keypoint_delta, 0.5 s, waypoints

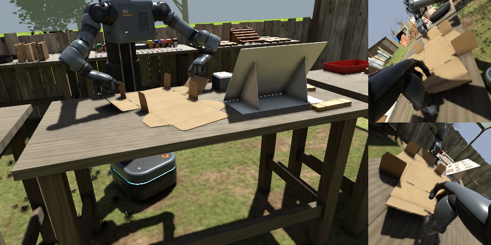R -364 330 1121, 9 99 4, 95 -10 31, 29, tips 18 16 108, 27 79 110, 6 44 75, -13 40 67. L 63 330 1406, -7 99 -8, 67 10 73, 29, tips 18 -16 108, 27 -78 110, 6 -44 75, -13 -40 67. Base. Camera 1249, -2 39 92, 100 4 0

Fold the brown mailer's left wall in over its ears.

R489478494487502495511499504t499489512i501510512m500500500r500500500 L512478516502501503496500497t500501501i501500500m500500500r500500500 B500500500
